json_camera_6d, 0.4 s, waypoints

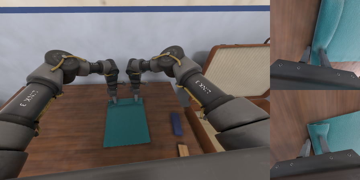R 7 66 725, 2 83 56, 10 56 -82, 32. L -155 80 714, 3 83 56, 9 55 -83, 31. Base. Head -6 49. Camera 731, 0 -66 -75
{"right": {"position": [0.007, 0.066, 0.725], "rotation": [0.995, -0.074, 0.069, 0.099, 0.559, -0.823], "gripper": 0.032}, "left": {"position": [-0.155, 0.080, 0.714], "rotation": [0.995, -0.073, 0.061, 0.091, 0.555, -0.827], "gripper": 0.031}, "base": [0.000, 0.000, 0.000], "head": [-0.099, 0.851]}

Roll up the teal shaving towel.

{"right": {"position": [0.007, 0.070, 0.720], "rotation": [0.995, -0.074, 0.069, 0.101, 0.642, -0.760], "gripper": 0.020}, "left": {"position": [-0.155, 0.083, 0.709], "rotation": [0.996, -0.071, 0.062, 0.093, 0.641, -0.762], "gripper": 0.021}, "base": [0.000, 0.000, 0.000], "head": [-0.094, 0.851]}
